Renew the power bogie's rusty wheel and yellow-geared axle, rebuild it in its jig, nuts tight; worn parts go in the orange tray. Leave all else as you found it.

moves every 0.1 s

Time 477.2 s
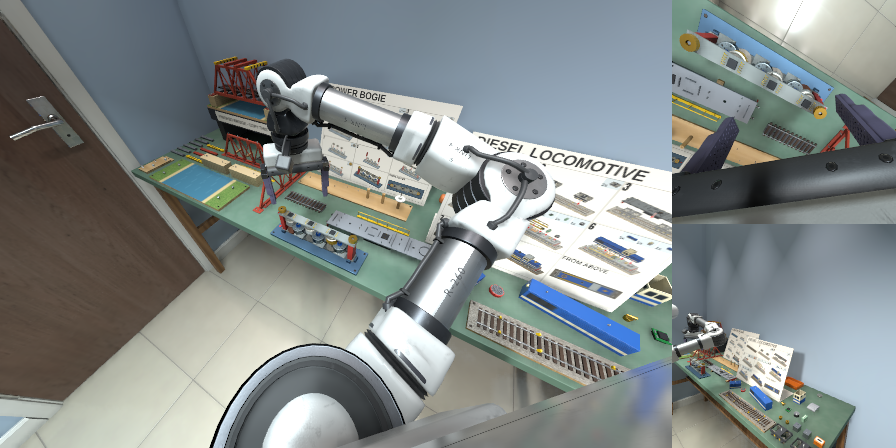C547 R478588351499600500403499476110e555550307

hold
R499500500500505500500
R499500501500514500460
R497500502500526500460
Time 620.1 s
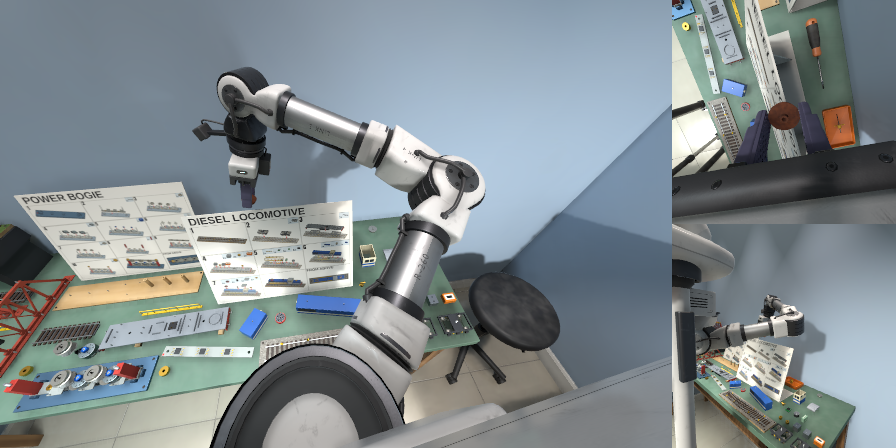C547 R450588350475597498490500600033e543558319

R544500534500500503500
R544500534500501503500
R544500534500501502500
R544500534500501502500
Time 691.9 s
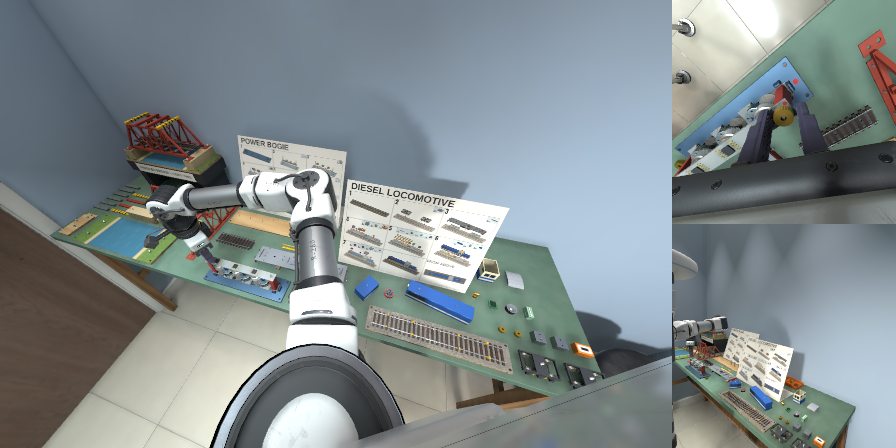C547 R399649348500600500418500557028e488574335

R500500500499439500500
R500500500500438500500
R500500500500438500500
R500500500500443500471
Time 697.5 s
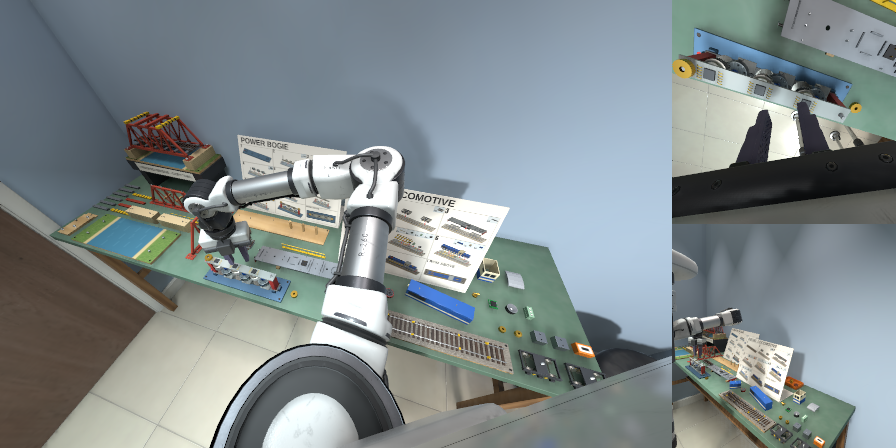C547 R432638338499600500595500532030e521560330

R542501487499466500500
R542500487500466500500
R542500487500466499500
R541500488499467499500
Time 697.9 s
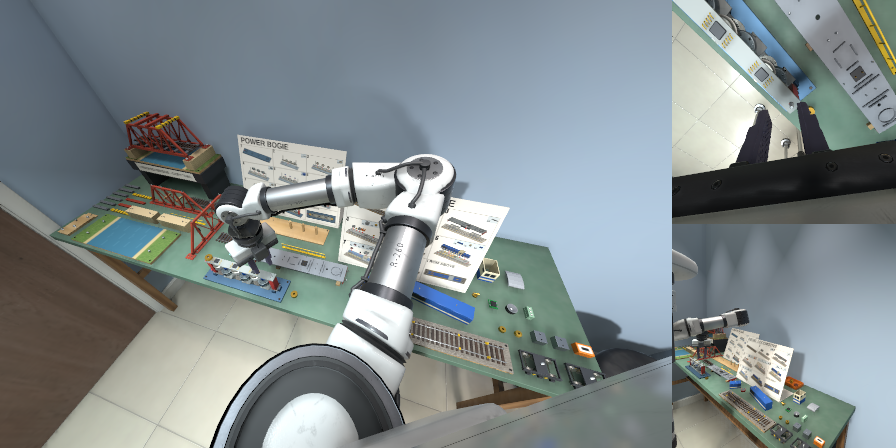C547 R450638333499600500568500574030e538560323

R538502488499470500500
R532510490500474500500
R526519492500479500500
R517529495499486500500e514518493
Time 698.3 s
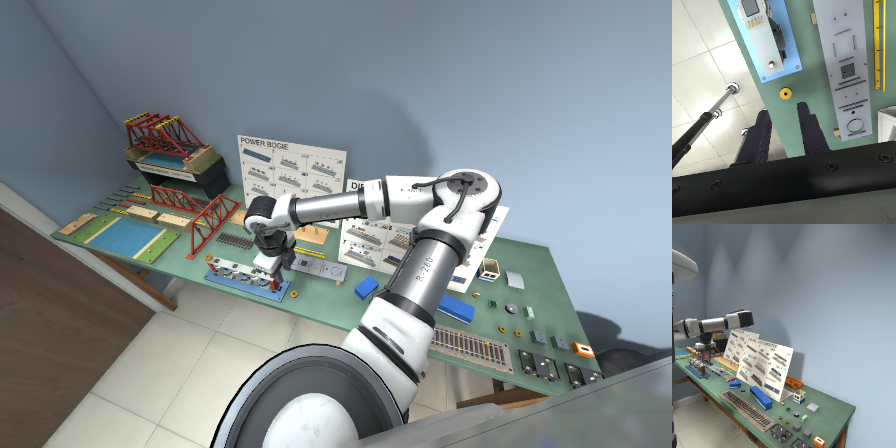C547 R464642329499600500535500594030e551562315

R510536497499492500500e507522499
R504540499e500523504
R501540500
R500532500
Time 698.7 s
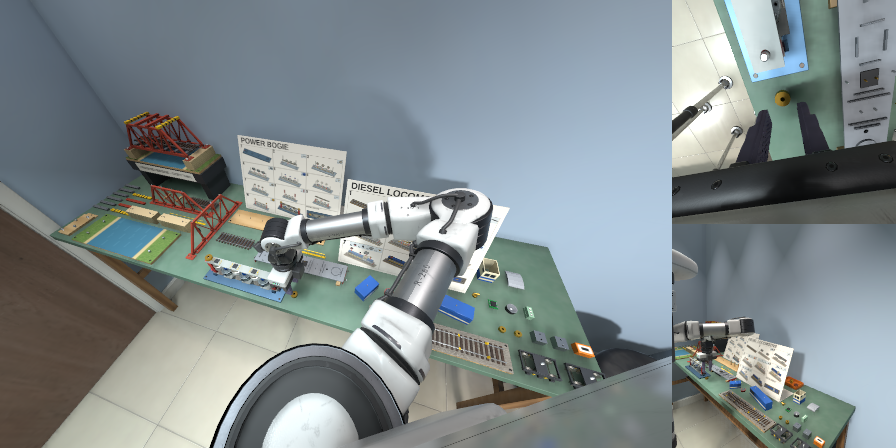C547 R466658328499600499528501596030e552572316

R500522500
R500511500501500500500
hold
hold
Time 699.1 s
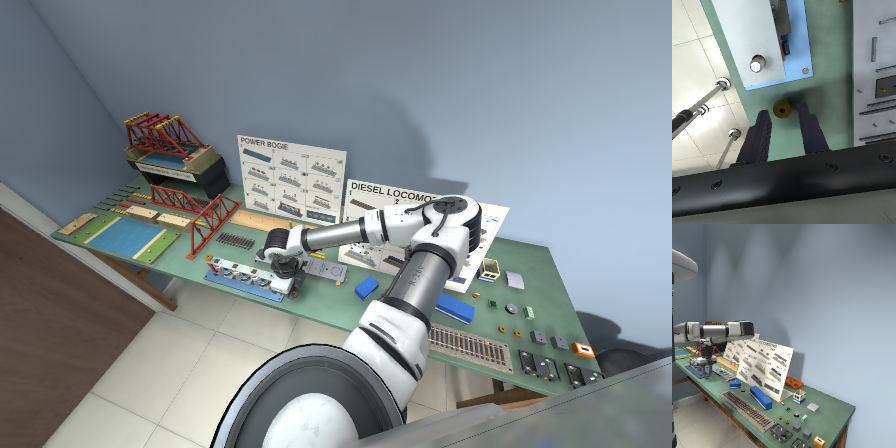C547 R466664328500600500528500596030e552575316

hold
R500504500
R499508499
R499510499
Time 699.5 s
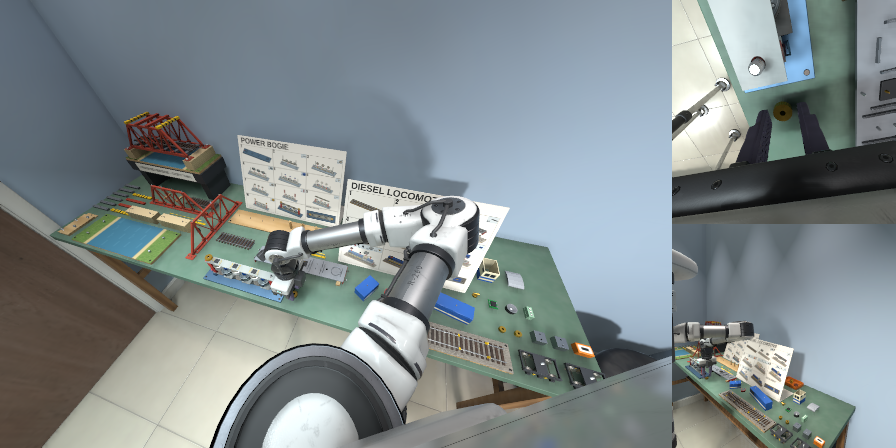C547 R466666328500600500528500596030e551576317

R500508499
R500505500
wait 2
R500500500500500500470
hold
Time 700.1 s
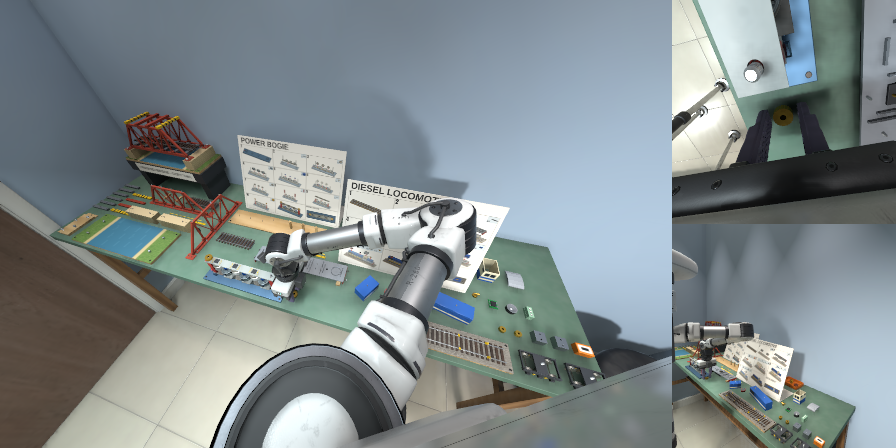C547 R466668328500600500528500596030e551577317

hold
hold
hold
hold
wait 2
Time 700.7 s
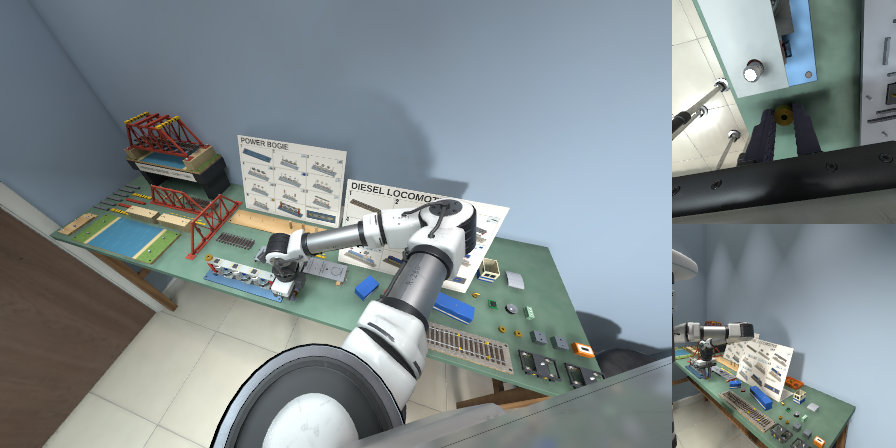C547 R466668328500600500528500596020e551577317

R500492500
R500483500
R500470500
R500460500
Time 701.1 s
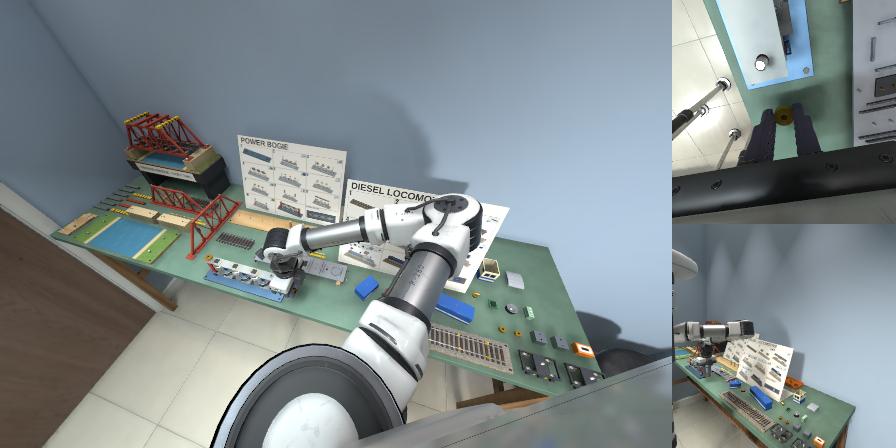C547 R466661328499600500528500596020e552573316

R499452500499495500500
R498451500499488500500
R496458501500475499500e499482497
R494468502500463500500e498489499
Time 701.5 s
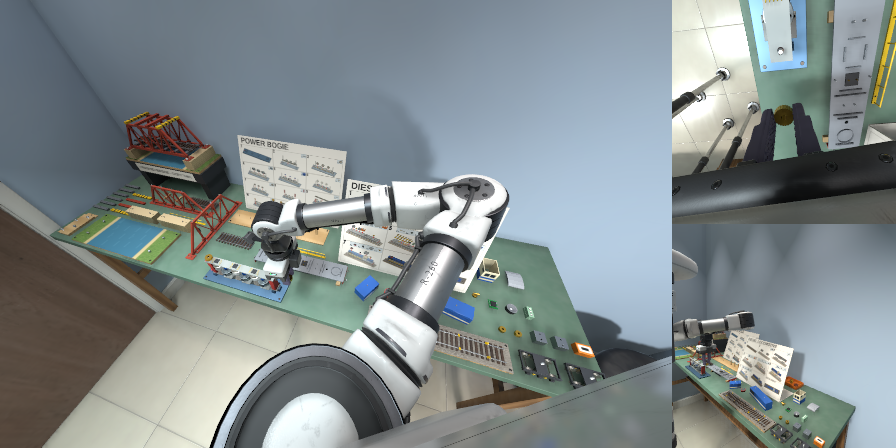C547 R465641328500600500509500600020e553562314

R491480503499455500500e494496504
R491489504499451500500
R491496504500449500500
R491499504500448501500
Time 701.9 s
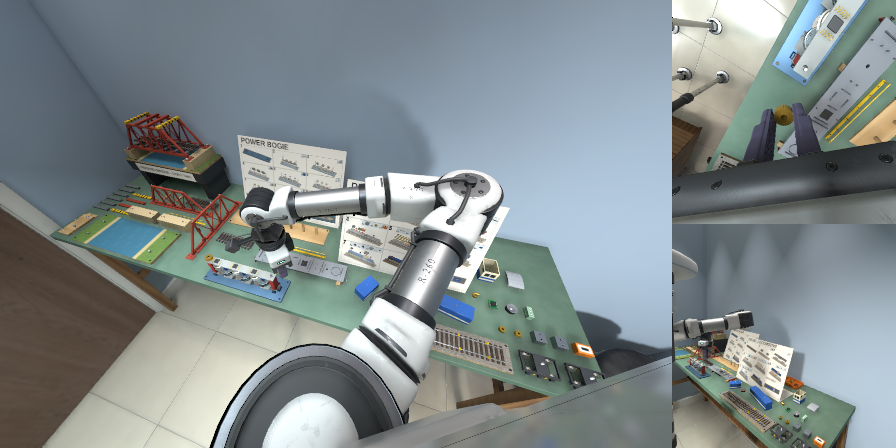C547 R462636329500600499443500582020e550562316

R490500503500447500500
R490500503500447500500
R490500503500447500500
R491500504500447500500
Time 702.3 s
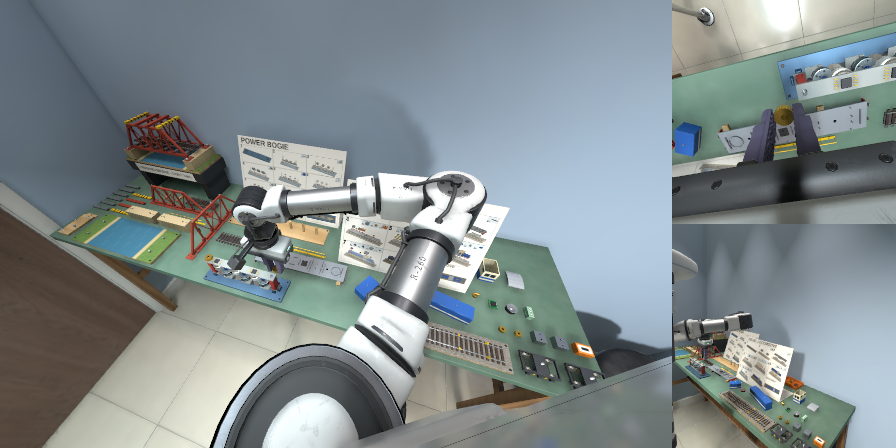C547 R458636330500600500404500529020e547564319

R491500504500447500500
R491500503499449500500
R492500502499456500500
R494500502500464501500
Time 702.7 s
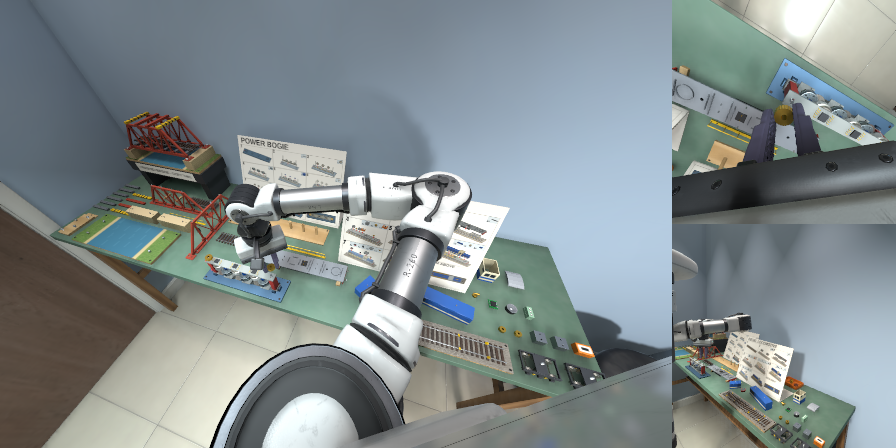C547 R454636332500600499414500450020e543566321

R495502502500468501500
R495504502500470500500
R495509502500472500500
R495513502500475500500
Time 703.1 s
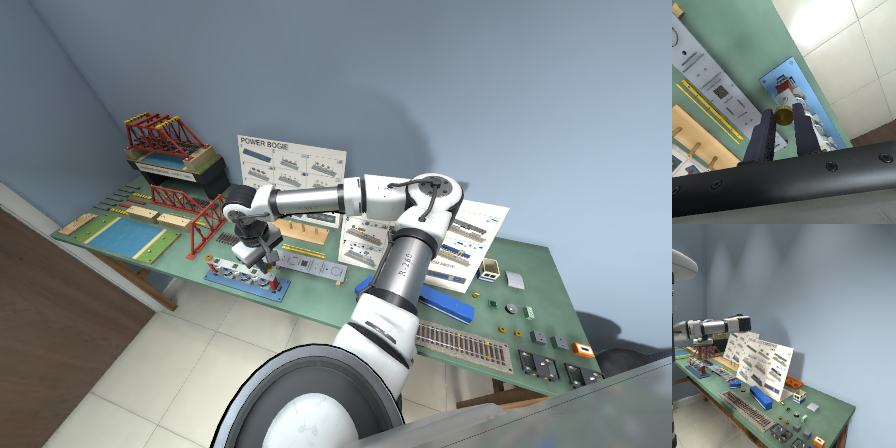C547 R452638332500600499444499417020e542569323

R497516501500484500500
R499516500500493500500
R500510500
hold
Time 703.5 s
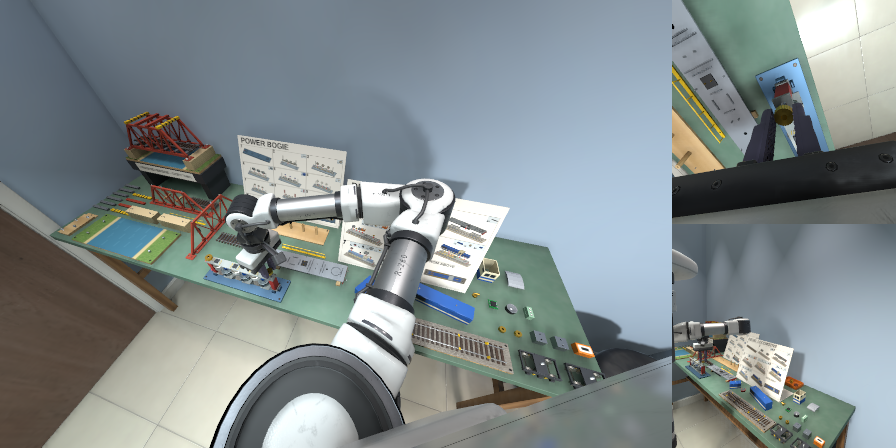C547 R451644333500600499457499410020e540572324

R500500500
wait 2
R500501500
R501502499
R501503499
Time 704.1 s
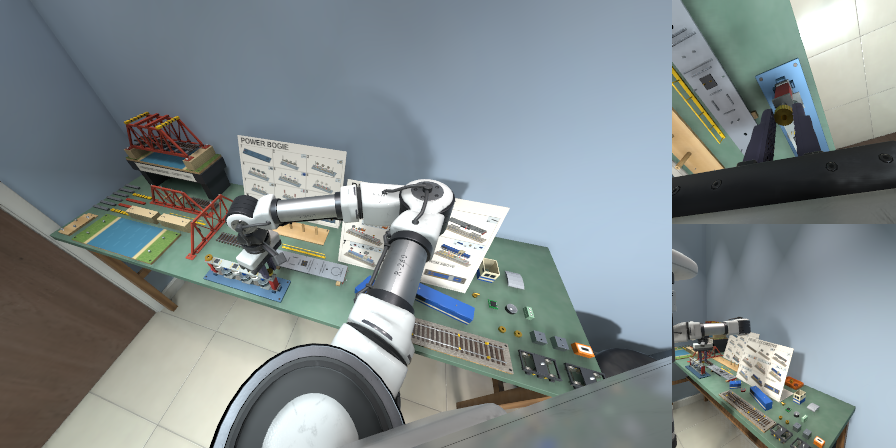C547 R451644333500600499457499410020e541572324

R500504500
R500506500
R500506500
R500506500501499500500
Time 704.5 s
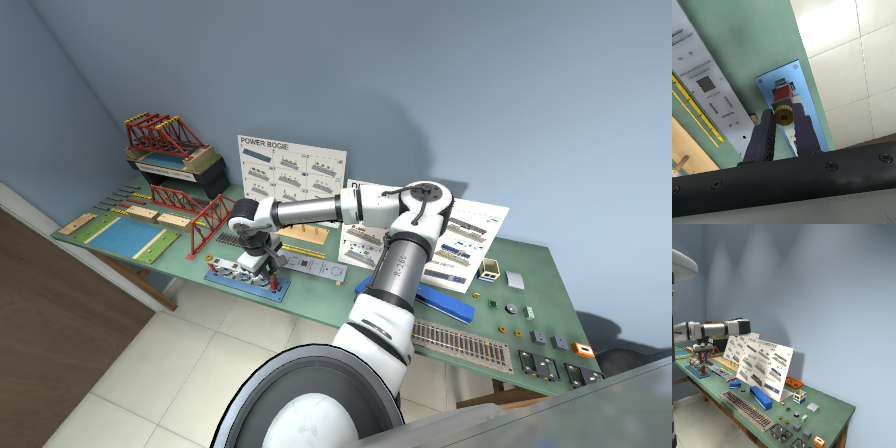C547 R451646332500600499457499410020e541573324

R500504500
R500502500500500500500
hold
hold
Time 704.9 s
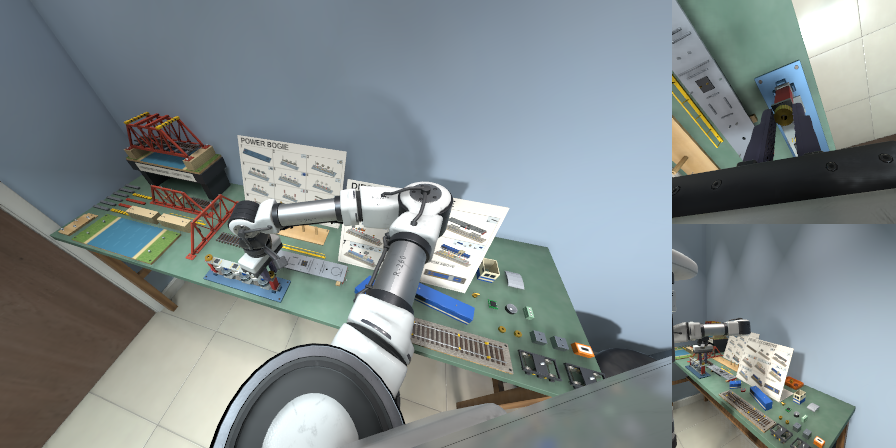C547 R451647333500600500457500410020e540573324

R499501500500525500500e501505500
R499501500500550500500
R499501500500561500500
R500501500501562500500e500503500
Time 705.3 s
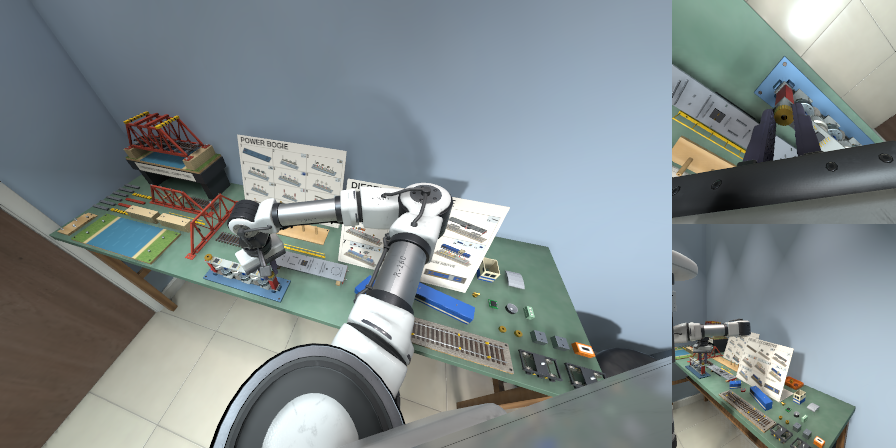C547 R451647332500600499422500438020e540574324

R500501500501562500500
R500501500500561500500
R500501500500561500500
R500501500500562499500e501506500
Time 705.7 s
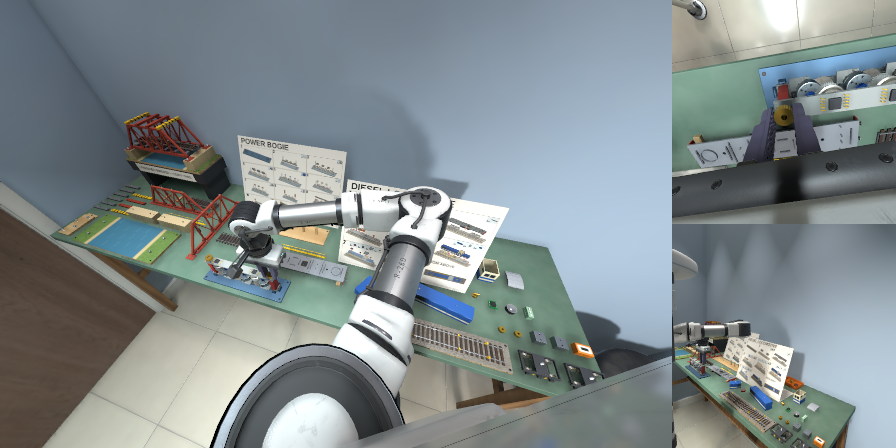C547 R451647332500600499406500533020e541576324

R500501500501562499500
R500501500501561499500
R500501500500561499500e501504501
R501501500500562500500
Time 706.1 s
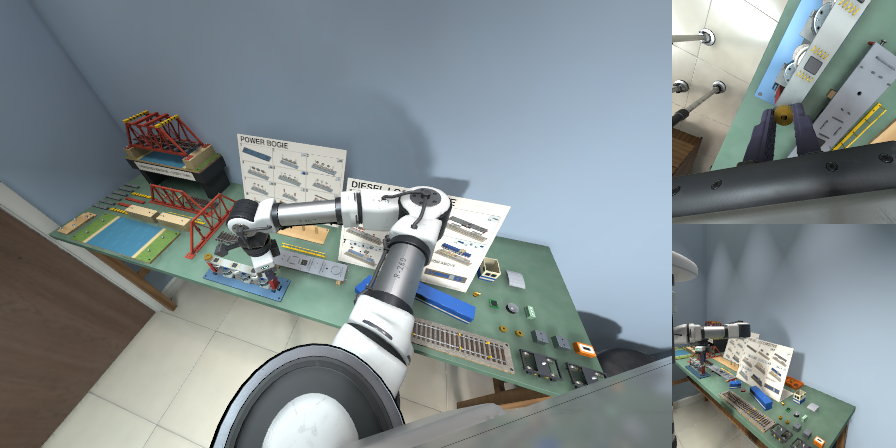C547 R451647333500600500467500594020e541577324

R501501500501562500500
R501501500500561500500
R501500500500561500500
R500500500500562499500e501508500
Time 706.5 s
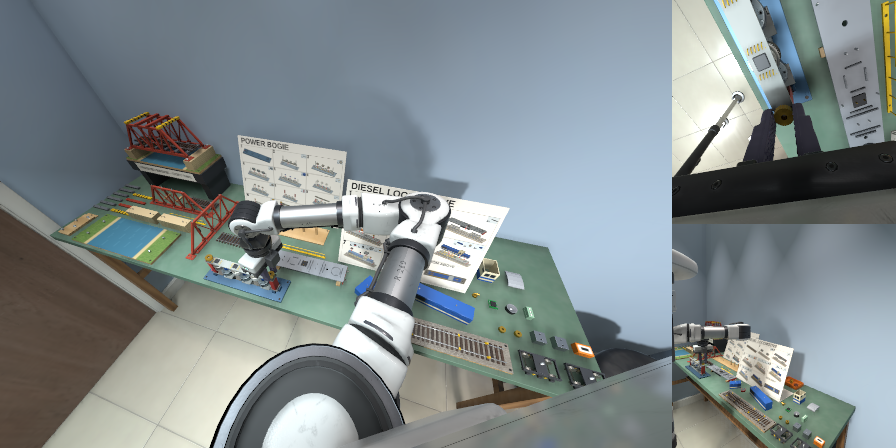C547 R451647333500600499553501585020e541579323

R500500499501562499500
R500500500501562499500
R500500500500561500500
R500500500500561500500
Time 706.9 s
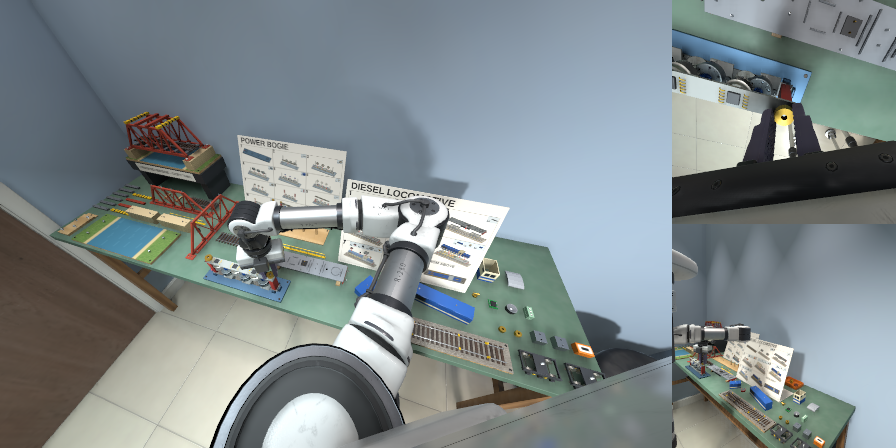C547 R451647332500600500599500512020e541582323

R500500500500562499500e500508500
R500500500500562499500
R500500500500562499500
R500500500501557499510
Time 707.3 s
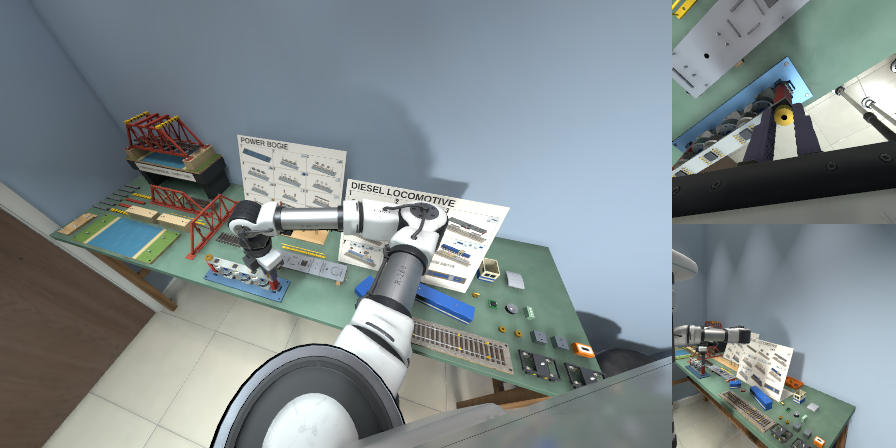C547 R451647332500600499578500438020e542584323

R500500500500536500509
R499500500500514500500
hold
hold
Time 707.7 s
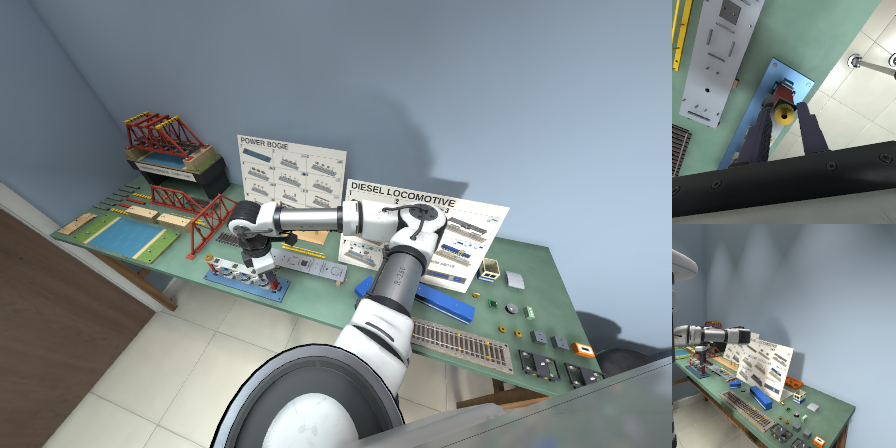C547 R451647332500600500544500410029e541585323

hold
R501500500500496500500
R500500500500475500500
R500500500499453500500
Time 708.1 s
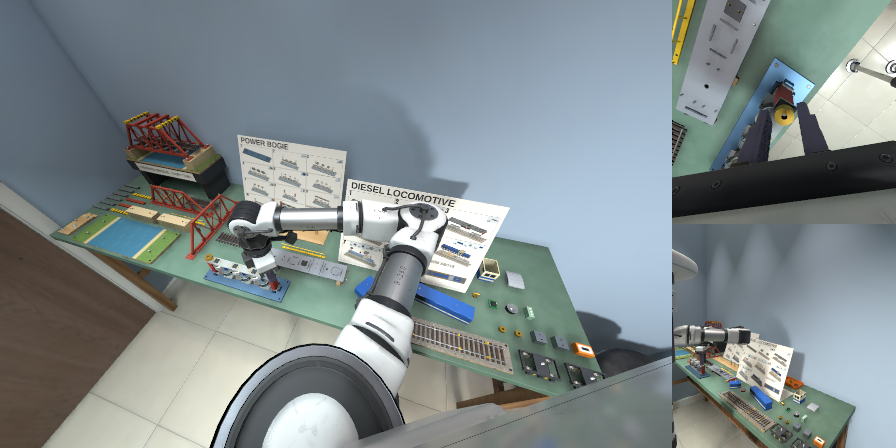C547 R451647332500600500557500418029e541584323

R500500500499441500500e501497500
R500500500500439500500
R500500500500438500500
R500500500500438500500
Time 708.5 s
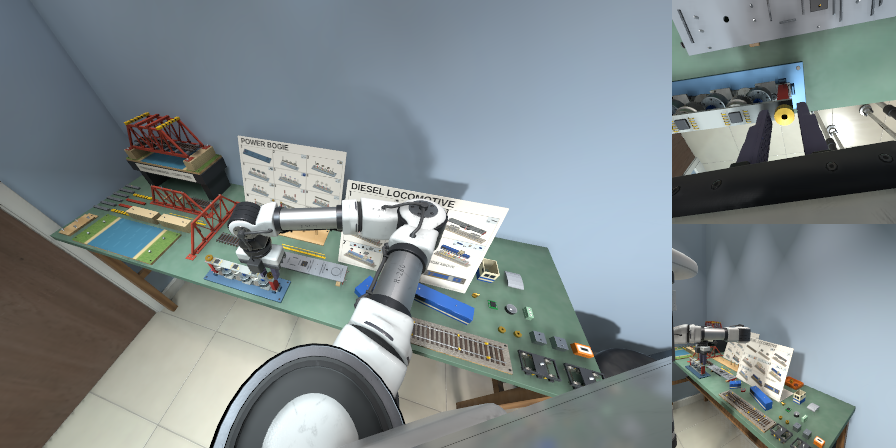C547 R451648332500600500600500491029e541583324

R500500500499439500500
R500500500499439500500e501498500
R500500500499438501500
R500500500500438501500
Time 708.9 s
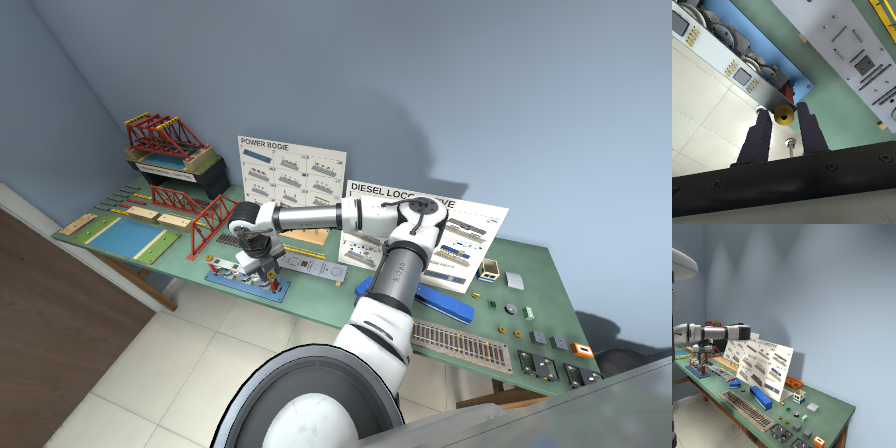C547 R451648332500600499569500572029e541581324

R500500500500439500500
R500499500500439500500
R500500500499438500500e500499501
R500500500499438500500
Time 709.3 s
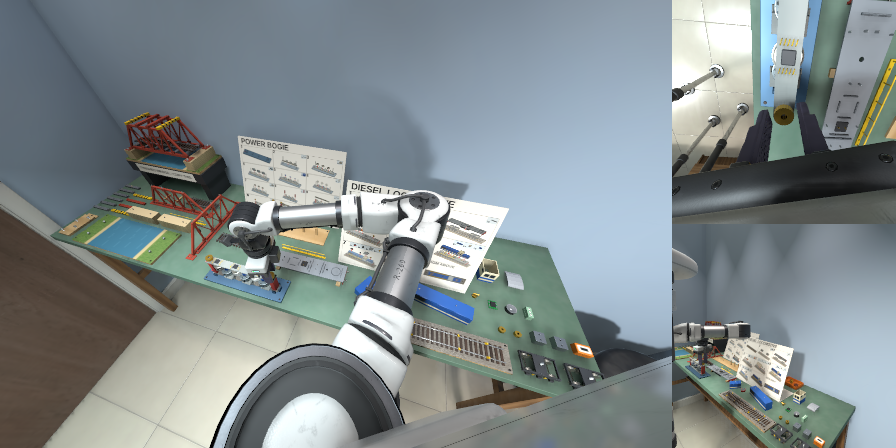C547 R451648332500600500487500599029e541578324

R500500500499439500500
R500499500500439500500
R500500500500439500500
R500500500499438500500
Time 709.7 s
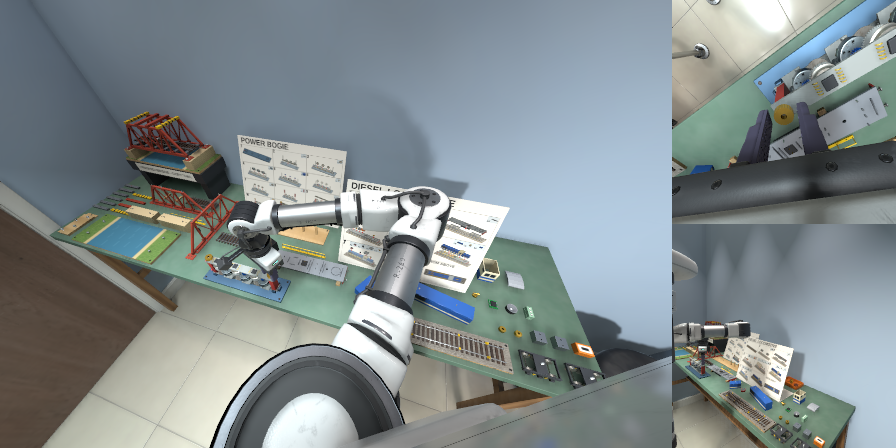C547 R451647332500600500415500552029e541576324

R500500500499438500500e500499500
R500500500499439500500
R500500500499439500500
R500500500499438500500
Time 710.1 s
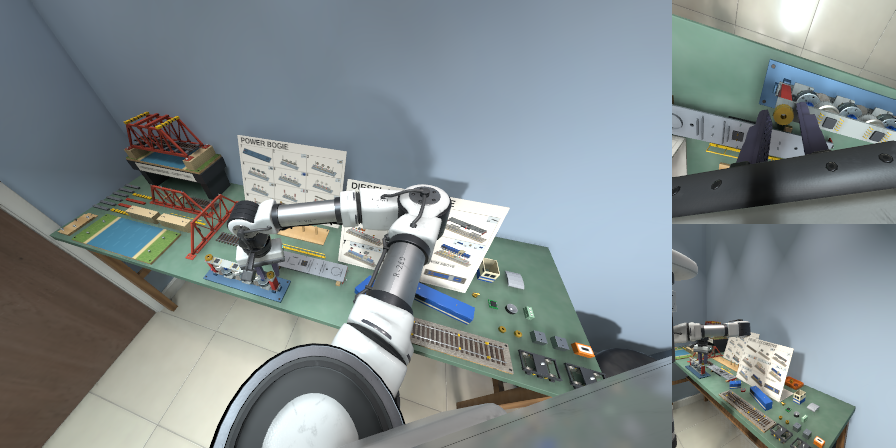C547 R451647332500600500406500466029e540575324

R500500500499438500500
R500500500500443501487
R500500500500464501500
R500500500500486500500
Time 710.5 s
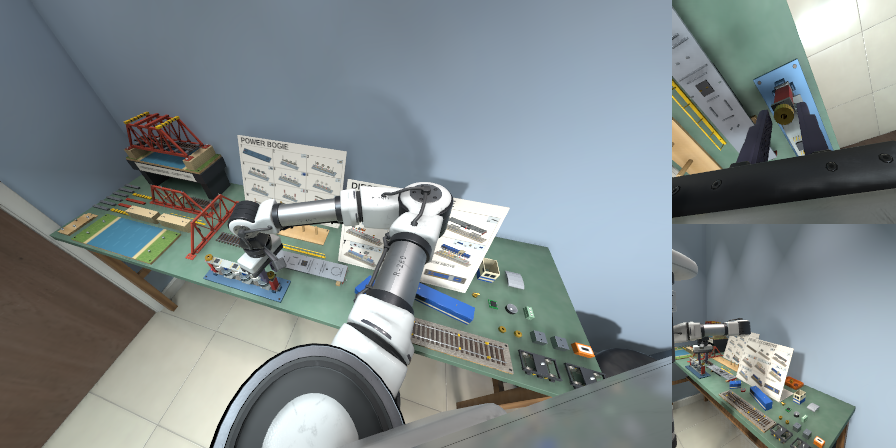C547 R451647332500600500455500411027e541574324

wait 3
R500500500500500500495
hold
hold
R500500500500525500500e500505500
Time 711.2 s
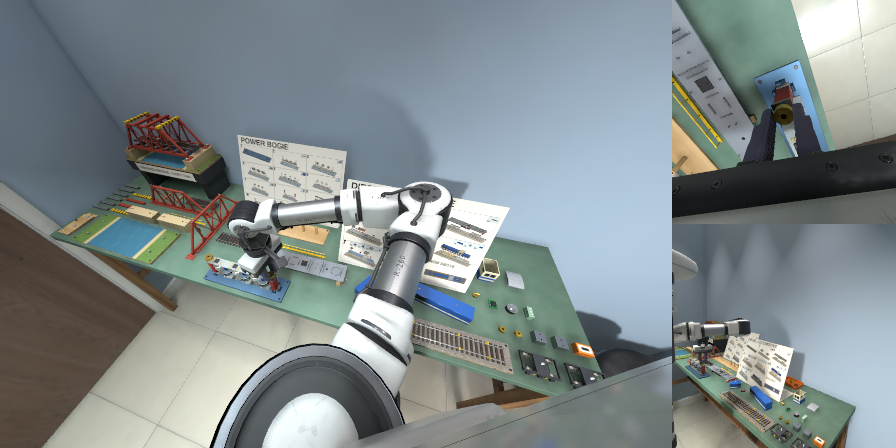C547 R451647332500600500457500410020e540573324

R500500500500550500500
R500500500501561500500
R500500500501561500500
R500500500500561500500
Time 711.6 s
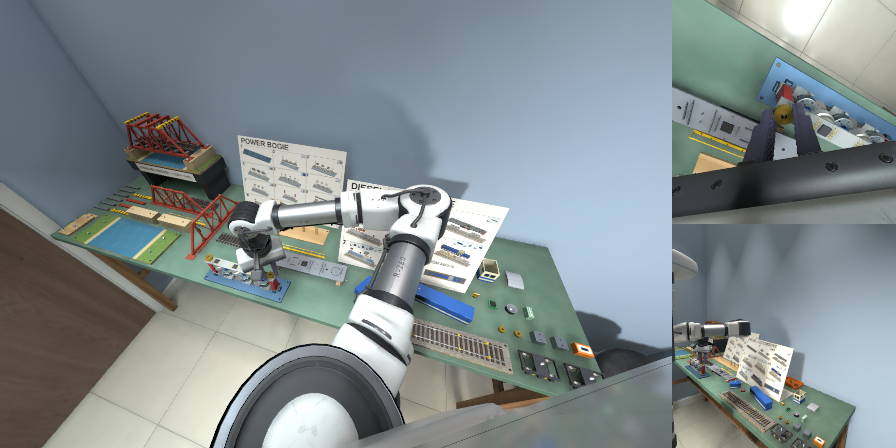C547 R451647332500600500406500467020e541575324

R500500501500562500500e499506500
R500500500500562499500
R500500500501561499500
R500500500501561499500
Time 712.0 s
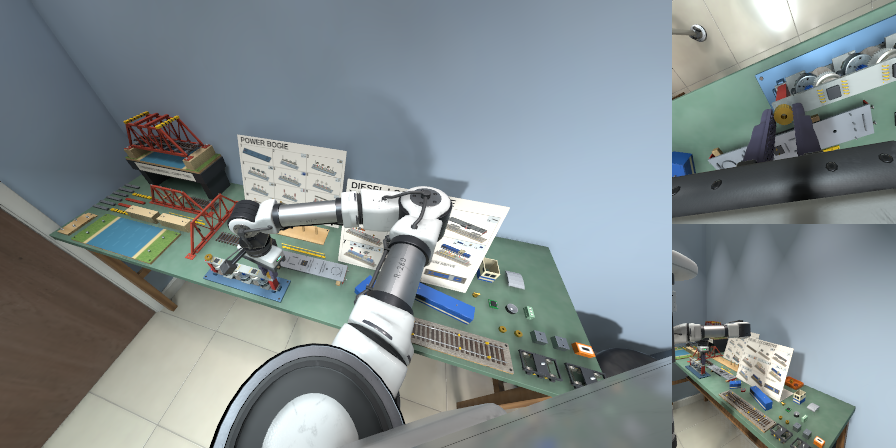C547 R451647332500600500415500553020e541576324

R500500500500562500500e499506500
R500500500500562500500
R500500500501561500500
R500500500501561500500
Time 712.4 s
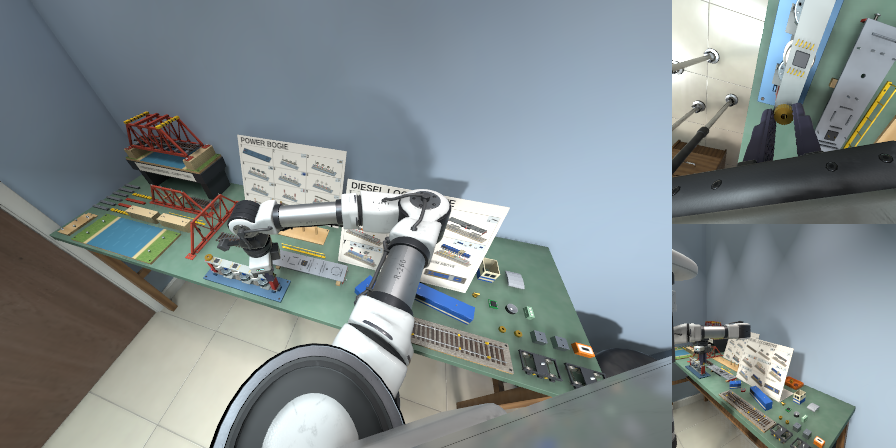C547 R451647332500600500489500599020e541578324

R500500500501562500500e500505500
R500500500500562500500
R500500500500562500500
R500500500500561500500
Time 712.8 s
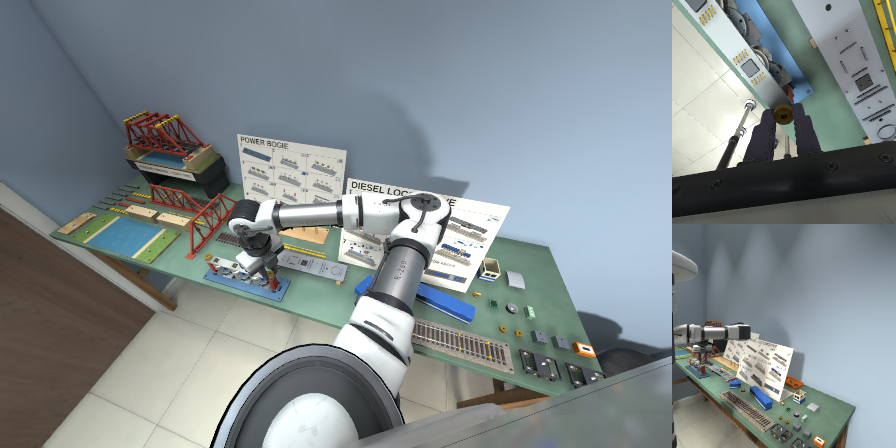C547 R451646332500600499571501571020e541579323

R500500500501561499500e501506500
R500500500501562499500
R500500500501562500500
R500500500500561500500
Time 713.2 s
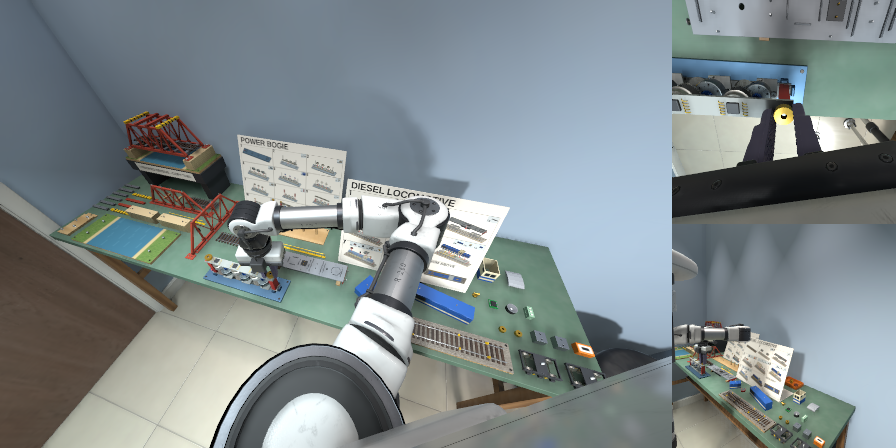C547 R451647332500600500599500489020e541582323

R500500500500561499500e500509500
R500500500500562499500
R500500500500558500510
R500500500500537500508
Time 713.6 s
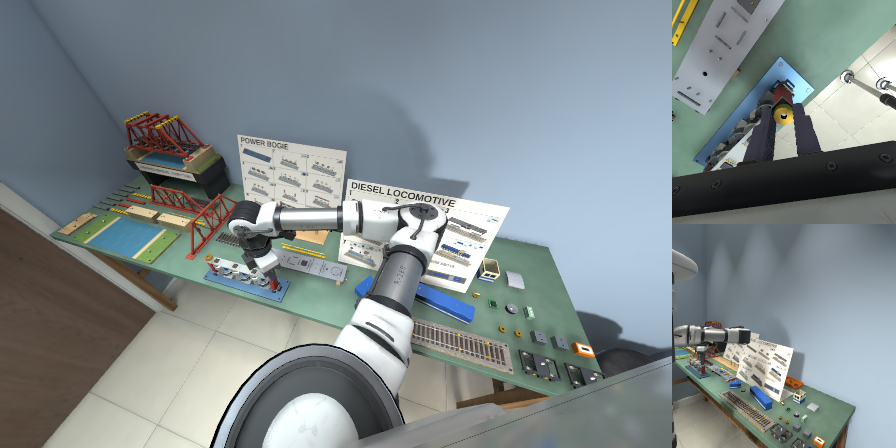C547 R451647332500600500555500417020e542585323

hold
hold
R500500500500496500500
R500500500500475500500
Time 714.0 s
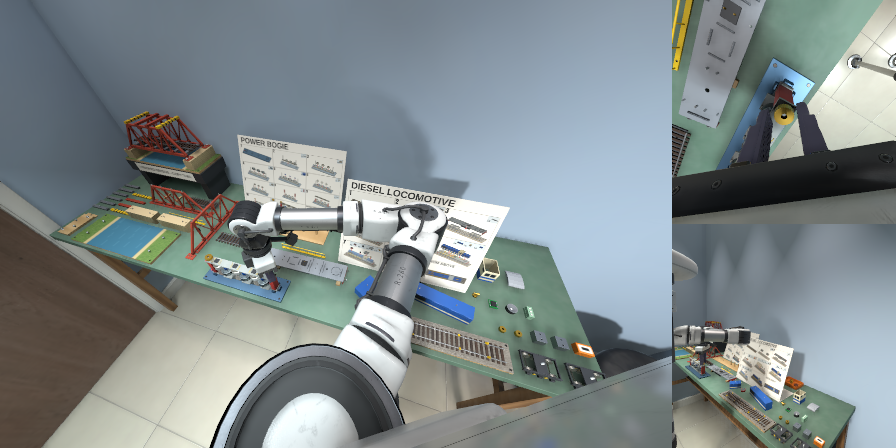C547 R451647332500600500545500411028e542585323

R500500500500452500500
R500500500499441500500
R500500500499439500500
R500500500500439500500e501498500
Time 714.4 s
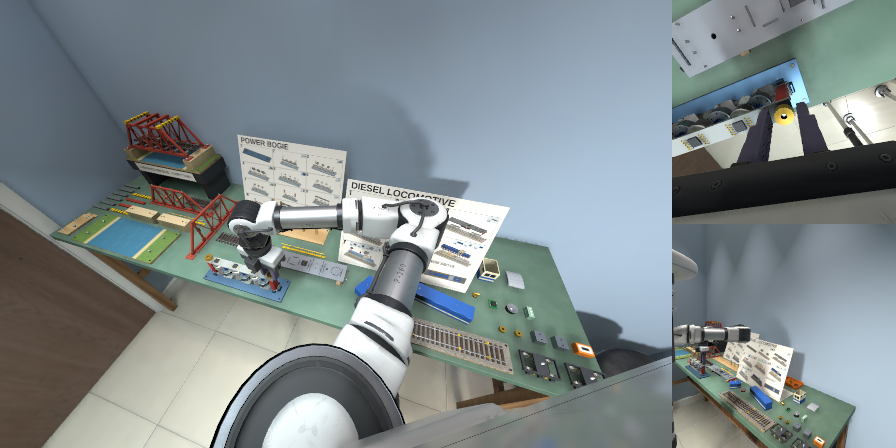C547 R451647333500600499595500469028e541582323

R500500500500438500500
R500500500500438500500
R500500500499439500500
R500500500499439500500
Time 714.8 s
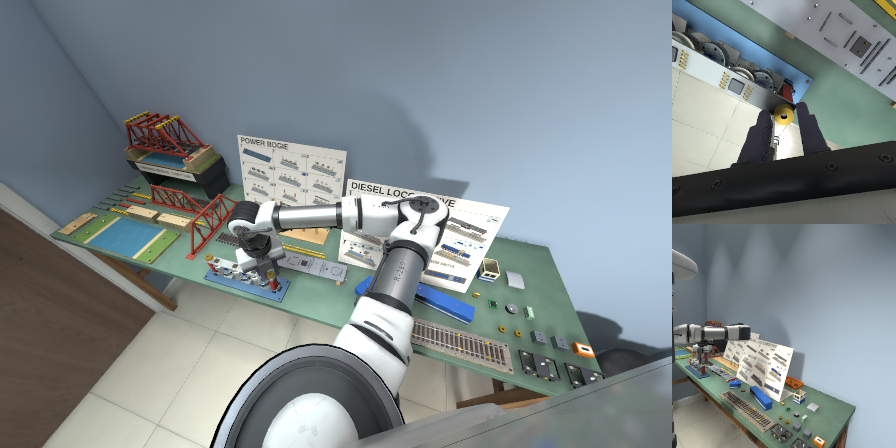C547 R451647332501600500584500555028e541580324

R500500500499438501500
R500500500499438501500
R500500500500439500500
R500500500500439500500e501499500
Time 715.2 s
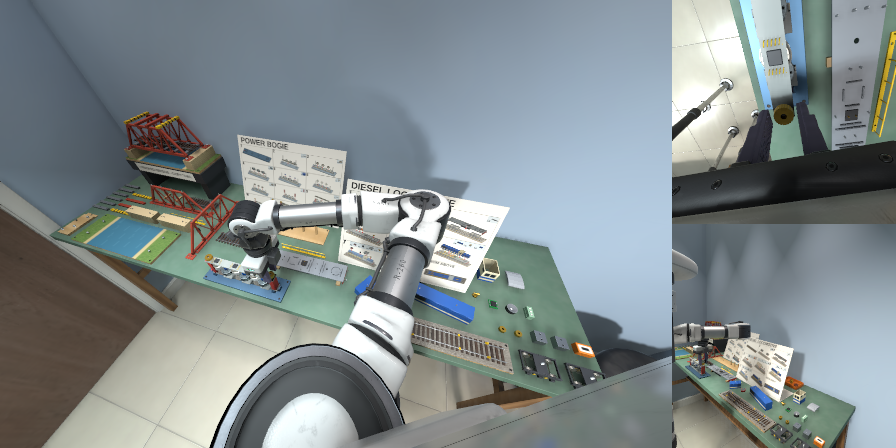C547 R451647333500600500509500600028e541577324

R500500500499438500500
R500500500499438500500
R500500500500439500500
R500500499499439501500
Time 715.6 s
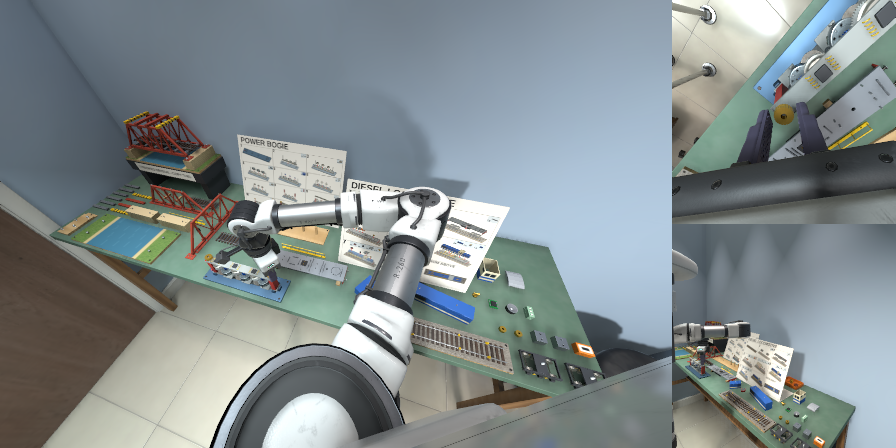C547 R451647332500600500428500569028e541576324

R500500500499439500500
R500500501500439500500
R500500500500438500500e500501500
R500500500499438500500
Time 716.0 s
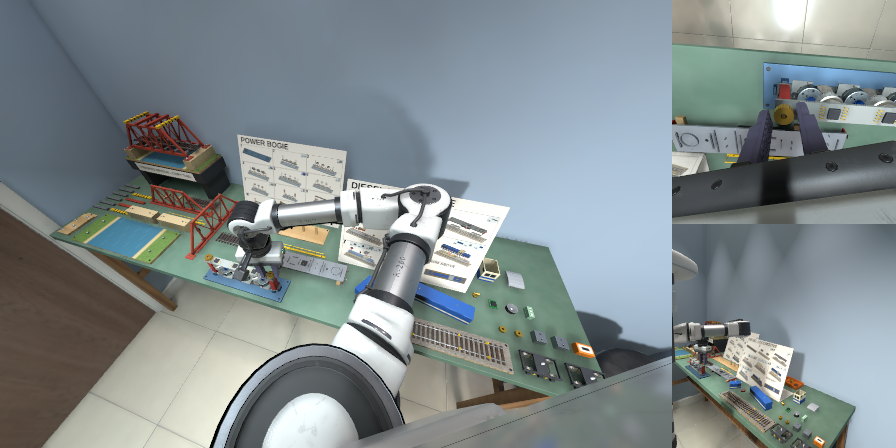C547 R451647332500600500401500487028e541575324

R500500500499439500500
R500500500499439500500
R500500500500442500487
R500500500500463500500
